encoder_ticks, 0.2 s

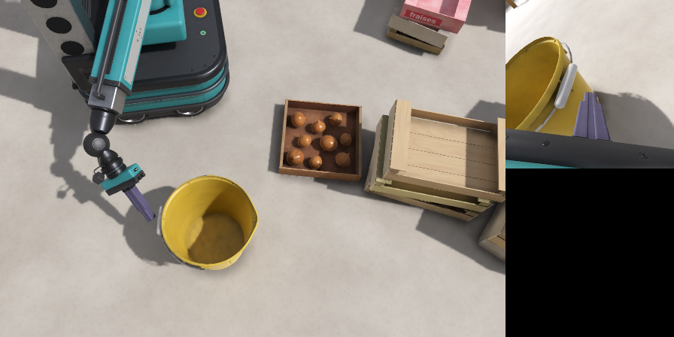R joints 111 72 48 56 -49 145, -33 -690 212, 40 -69 -60, -82 2 -57, 0. Torso joints 26. Camera 221 -1122 1452, 6 40 -91, 99 -15 0
3307,2871,48,2681,1494,3693,0,26

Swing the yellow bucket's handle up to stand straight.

3281,2874,56,2671,1514,3716,0,26
